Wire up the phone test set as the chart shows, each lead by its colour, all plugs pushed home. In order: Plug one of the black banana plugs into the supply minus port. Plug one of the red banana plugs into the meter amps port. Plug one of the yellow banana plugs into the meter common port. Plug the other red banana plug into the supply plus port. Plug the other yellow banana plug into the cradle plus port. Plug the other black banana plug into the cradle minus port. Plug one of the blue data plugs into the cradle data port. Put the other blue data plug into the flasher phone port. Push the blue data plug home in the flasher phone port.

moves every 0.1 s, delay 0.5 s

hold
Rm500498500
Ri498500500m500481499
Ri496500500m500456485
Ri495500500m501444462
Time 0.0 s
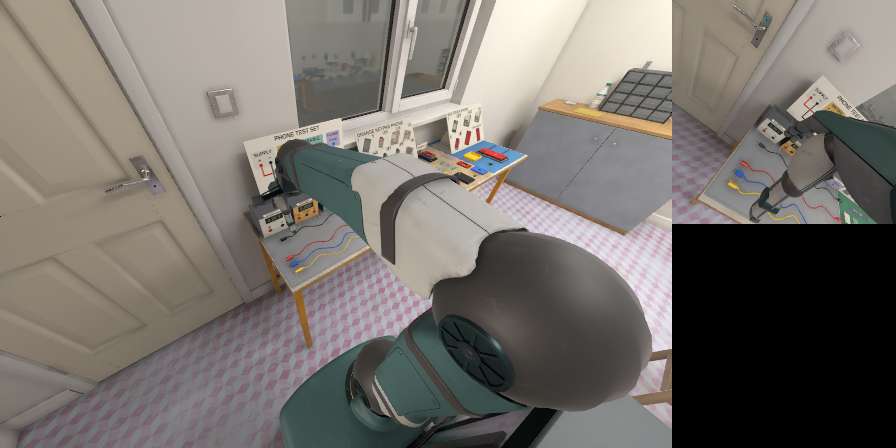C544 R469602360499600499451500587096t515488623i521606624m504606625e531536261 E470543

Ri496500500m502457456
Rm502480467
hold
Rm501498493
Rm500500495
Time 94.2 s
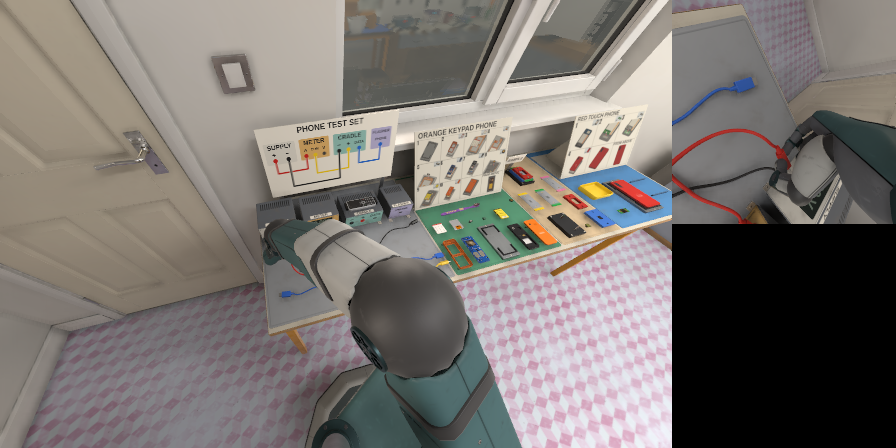C552 R463659339532578554413547483001t518535606i519557608m506545563e518553260 E546552

R500501502500501500500t501508497i501492496
Rt501505498i501495497
hold
R500500501i501496498
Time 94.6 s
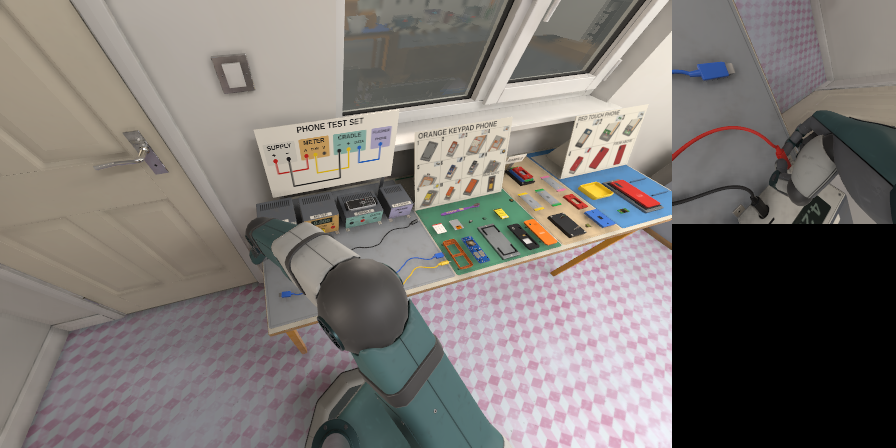C552 R453666345530577556416549478001t518535606i519557608m506545563e509565267 E546552

R498504505
R497508510501501501500t500504498
R497508513
R497504513500501500500
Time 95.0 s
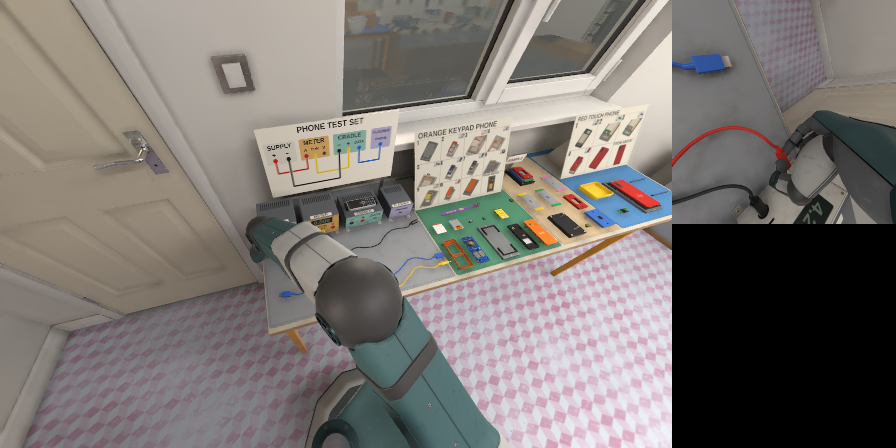C552 R452666345531577555415549478001t518534607i518557608m506545563e509565267 E546552

R497502510
R498500507
R499499505
R499499504
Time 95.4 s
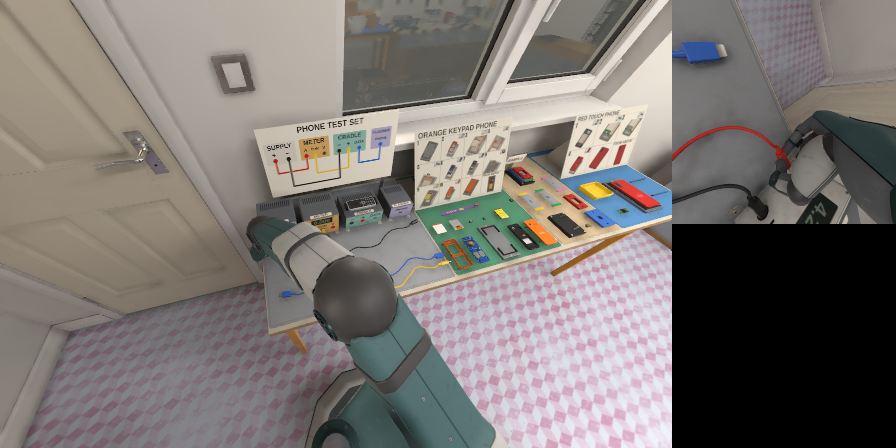C552 R452668348530577556415548479002t518534606i519557608m506545563e508568269 E546552

R498500504
R499500504t500505498i501495497
Rt500506498i501494497
Rt500507497i501493496
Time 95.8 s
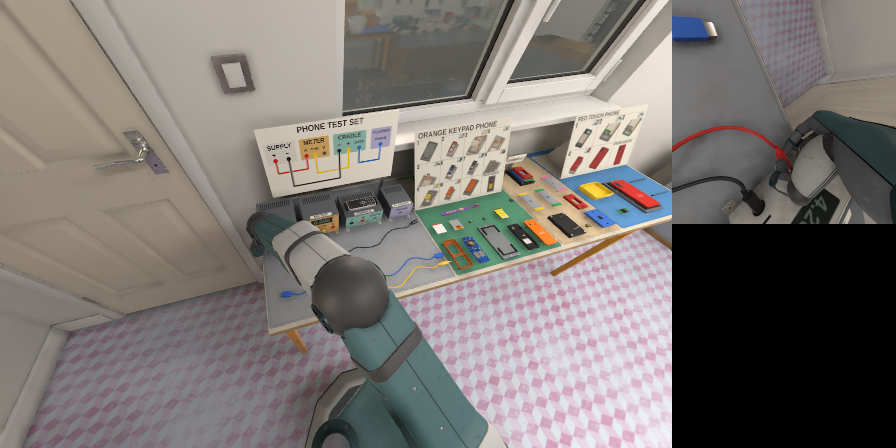C552 R451669353531577555415549480002t518534606i519557608m506545563e507572271 E546552

Rt500508496i501492496
Rt500509496i501491495
Rt501512494i502489494
Rt501516492i503485491
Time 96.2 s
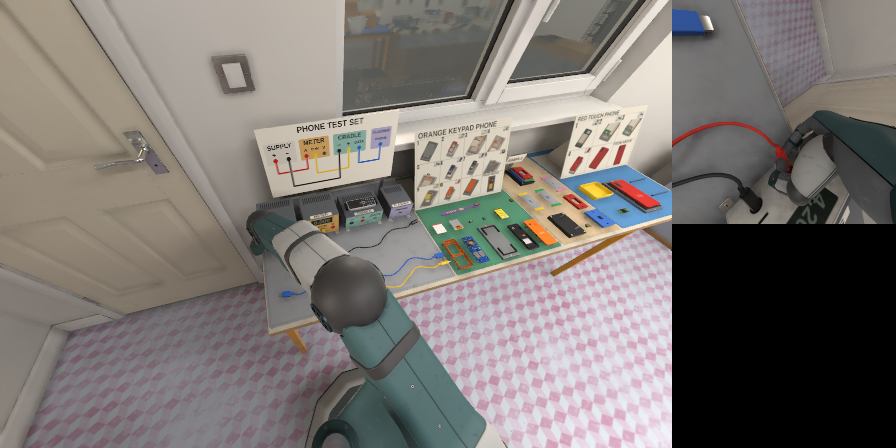C552 R450669354531577556415549480002t518534606i519557608m506545563e507573272 E546552

R500500501t501517491i503485490
R500500504500500500500
R499500506
R499499507
